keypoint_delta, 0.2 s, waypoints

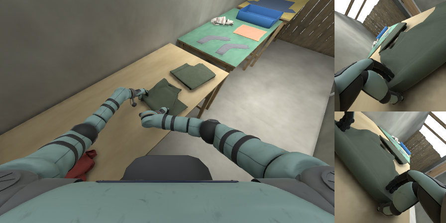R -20 638 366, 12 98 16, 60 -20 78, 35, tips 12 12 104, 18 59 106, 4 60 106. L -162 637 513, 15 97 18, -63 24 -74, 38, tips 12 -11 105, 18 -62 106, 4 -61 106. Base. Head 0 56. Camera 656, 0 85 52, 100 0 0

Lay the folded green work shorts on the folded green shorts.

R500502500507497508495501492t500505501i500494500m500494500 L500502500507498508494502493t500495500i500506500m500506500 B500500500 E501500
